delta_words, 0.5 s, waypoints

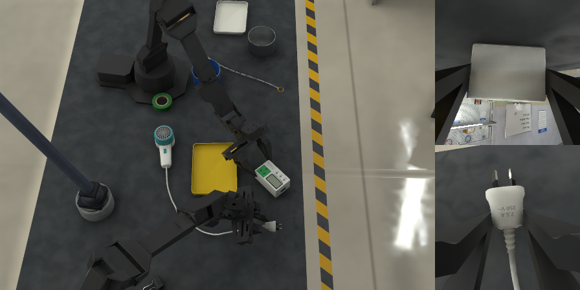R 83 1405 644, 57 82 3, -7 9 -99, 23. L 85 1425 835, 52 59 -61, 77 -2 64, 55. Camera 1454, -3 84 54, 100 3 0

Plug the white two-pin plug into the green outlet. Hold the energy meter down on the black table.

R left 16 up 28 away 37 tipaway 31 cw 25 tipleft 6 close 10 L right 0 ccw 8 tipleft 1 close 10
